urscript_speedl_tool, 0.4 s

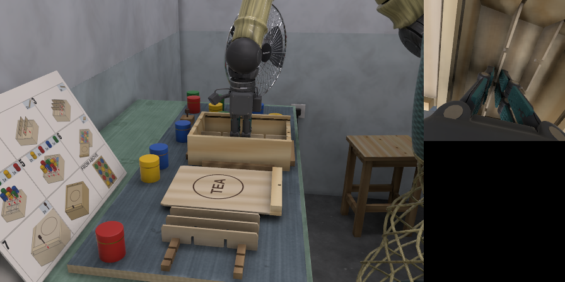R 74 411 983, -1 100 1, 16 -1 99, 14. Base. Camera 469, 0 38 92, 100 1 0

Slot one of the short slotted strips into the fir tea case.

speedl(in_tool([0.001, 0.001, -0.061, 0.00, 0.00, 0.00]), a=5)
rq_move(223)
set_base([0.000, 0.000, 0.000])
